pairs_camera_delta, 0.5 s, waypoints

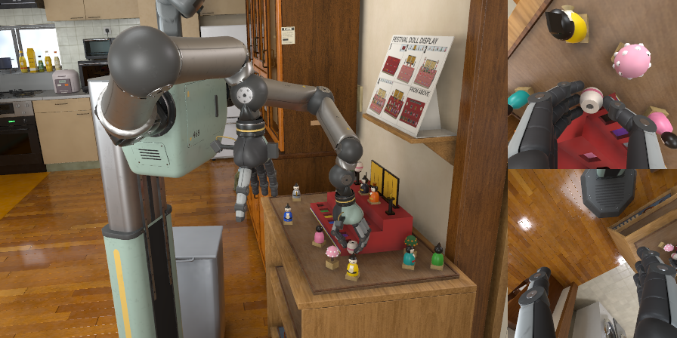R -1 69 967, 4 95 30, 36 -30 89, 126, tips 0 -75 145, 23 74 147, 0 74 147, -23 74 147. L 307 236 1394, 20 92 33, -84 -2 55, 30, tips 0 23 144, 23 -21 146, 0 -25 146, -23 -21 146. Base. Camera 727, -4 -95 -30

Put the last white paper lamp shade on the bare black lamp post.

R: position x=+0 y=+0 z=+0 rotation rx=+0.0 ry=+0.0 rz=-0.1 | L: position x=+85 y=-161 z=+20 rotation rx=-2.2 ry=-15.3 rz=-4.4 grip=-15 thumb thumb_x=+0 thumb_y=-2 thumb_z=+0 index index_x=+0 index_y=+0 index_z=+0 middle middle_x=+0 middle_y=+4 middle_z=-1 ring ring_x=+0 ring_y=+0 ring_z=+0 | base forward=+0 left=+0 turn_left=+0.0
